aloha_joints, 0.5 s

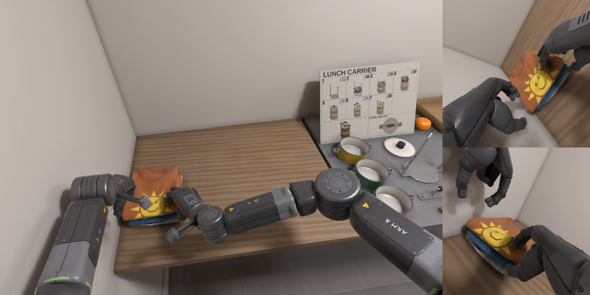R joints 90 8 -102 73 18 -57 107, 688 51 67, 46 21 -86, 89 -13 44, 42, tips 15 18 124, 24 75 125, 6 75 125, -10 40 66, -22 39 59. L joints 111 19 -118 48 -68 46 159, 731 179 148, 14 24 -96, -76 65 5, 46, tips 15 -16 125, 24 -77 125, 7 -77 125, -10 -40 66, -21 -40 60. Torso joints 227. Base. Camera 215 155 764, 61 -38 -69, -56 -83 -4
[1.934, 0.333, -2.059, 0.833, -1.188, 0.806, 2.779, 0.48, 0.015, -0.016, 0.125, 0.024, -0.077, 0.125, 0.007, -0.077, 0.125, -0.010, -0.040, 0.066, -0.021, -0.040, 0.060, 1.563, 0.145, -1.777, 1.276, 0.321, -1.002, 1.868, 0.44, 0.015, 0.018, 0.124, 0.024, 0.075, 0.125, 0.006, 0.075, 0.125, -0.010, 0.040, 0.066, -0.022, 0.039, 0.059, 0.227, 0.000, 0.000, 0.000]

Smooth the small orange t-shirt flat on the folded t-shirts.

[1.934, 0.333, -2.059, 0.833, -1.188, 0.806, 2.779, 0.48, 0.015, -0.016, 0.124, 0.024, -0.077, 0.125, 0.007, -0.077, 0.125, -0.010, -0.040, 0.066, -0.021, -0.040, 0.060, 1.563, 0.145, -1.775, 1.285, 0.320, -1.010, 1.869, 0.44, 0.015, 0.018, 0.124, 0.023, 0.076, 0.125, 0.006, 0.076, 0.125, -0.010, 0.040, 0.066, -0.021, 0.039, 0.059, 0.227, 0.000, 0.000, 0.000]
